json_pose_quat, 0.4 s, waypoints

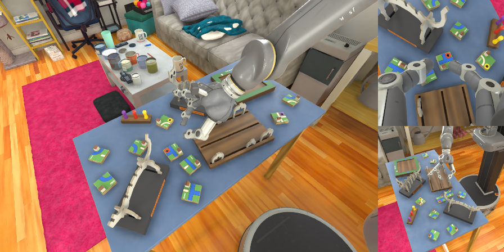R 576 297 199, 27 60 -75, 95 -31 9, 25, tips 0 -25 176, 30 125 157, 0 23 178, -30 122 159. Camera 255 455 638, 56 -29 -77, -50 -86 -4
{"arm": {"position": [0.576, 0.297, 0.199], "rotation": [0.172, -0.749, -0.561, -0.310], "gripper": 0.025, "thumb": [0.000, -0.025, 0.176], "index": [0.030, 0.125, 0.157], "middle": [0.000, 0.023, 0.178], "ring": [-0.030, 0.122, 0.159]}}

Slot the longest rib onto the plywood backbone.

{"arm": {"position": [0.599, 0.182, 0.191], "rotation": [0.116, -0.846, -0.377, -0.359], "middle": [0.000, 0.022, 0.178], "ring": [-0.030, 0.125, 0.157]}}
